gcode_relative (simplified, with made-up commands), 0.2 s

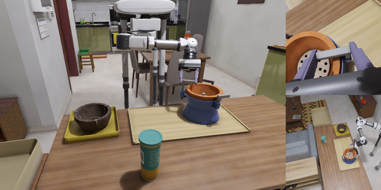R 746 137 199, 69 -24 -68, -34 -94 -2, 62. Camera 1551 -208 533, -89 12 -44, 14 99 0

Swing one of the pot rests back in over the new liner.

G91 G1 X0.4 Y-0.3 Z-4.1 A0.0 B0.0 C0.0 S52.1
